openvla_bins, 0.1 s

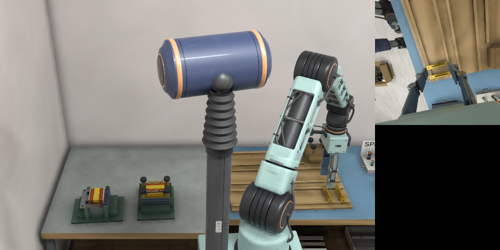R 473 173 1777, 0 86 51, -4 -51 86, 62. Base. Camera 1170, -1 -85 -52

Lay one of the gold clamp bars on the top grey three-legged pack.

129 133 131 127 128 128 109 128 128 128
